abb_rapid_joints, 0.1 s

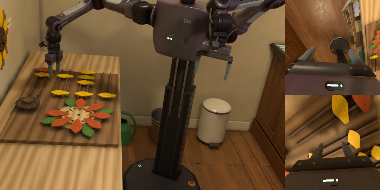R joints 81 107 -108 80 -64 7 -26, 212 -672 99, 0 1 -100, -100 1 0, 62. L joints -27 144 43 105 -77 45 143, 454 234 422, 0 0 -100, 0 -100 0, 110. Torso joints 860. Base. Camera 1788 412 980, -84 -29 -46, -37 92 10
T_ROB_R: MoveAbsJ [81.2,107.1,-108.2,79.6,-64.3,7.4,-25.8], vmax, fine, tool0;
T_ROB_R: g_MoveTo 62.1;
T_ROB_L: MoveAbsJ [-26.6,143.7,42.8,105.5,-76.8,44.6,143.3], vmax, fine, tool0;
T_ROB_L: g_MoveTo 110.0;
Set_torso [859.7];
Set_base [0.0,0.0,0.0];

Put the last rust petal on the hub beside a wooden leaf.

T_ROB_R: MoveAbsJ [76.3,105.7,-108.3,68.8,-61.4,14.2,-44.3], vmax, fine, tool0;
T_ROB_L: MoveAbsJ [-26.5,143.6,42.7,105.6,-76.8,44.6,143.4], vmax, fine, tool0;
Set_base [0.0,0.1,0.0];
